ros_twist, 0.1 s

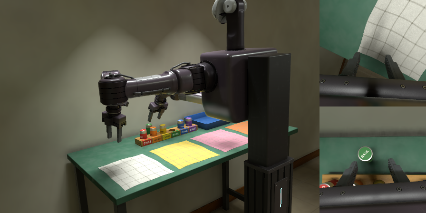R 683 20 936, 50 4 -86, 9 -100 1, 64. L 429 404 973, 17 0 -99, -93 -33 -16, 52. Base. Camera -772 928 1412, 81 -53 -23, -56 -83 -6

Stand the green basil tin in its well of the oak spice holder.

right_twist: {linear: {x: 0.052, y: 0.059, z: -0.070}, angular: {x: 0.00, y: 0.00, z: 0.00}}
right_gripper: {position: 0.064}
left_twist: {linear: {x: 0.000, y: 0.000, z: 0.000}, angular: {x: 0.00, y: 0.00, z: 0.00}}
left_gripper: {position: 0.052}
cmd_vel: {linear: {x: 0.000, y: 0.000}, angular: {z: 0.00}}
